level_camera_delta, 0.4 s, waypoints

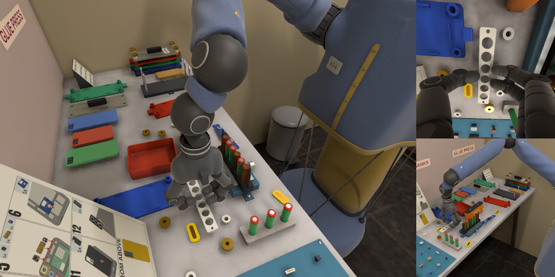R -31 505 343, 1 100 0, 93 -1 37, 19, tips 0 -22 159, 15 19 160, -15 19 160. Camera 530, -2 66 75, 100 2 0

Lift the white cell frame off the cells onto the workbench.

R500519500500500500485t500511494i500490496m500490496
